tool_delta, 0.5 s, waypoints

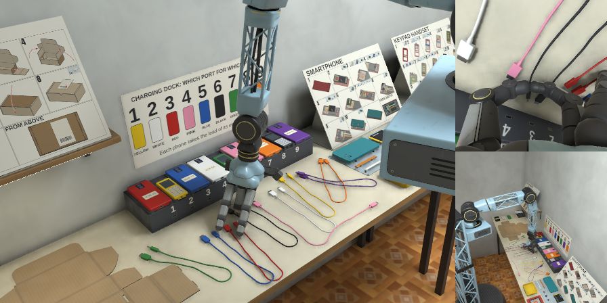R -16 818 1124, -12 99 0, -36 -5 -93, 0, tips 0 -13 158, 30 123 158, 0 7 161, -30 124 158. Base. Camera 822, -4 48 88, 100 8 0

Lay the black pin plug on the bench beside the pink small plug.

R497502470500500500501t500505497i500487510m500492495r500487510 B500500500
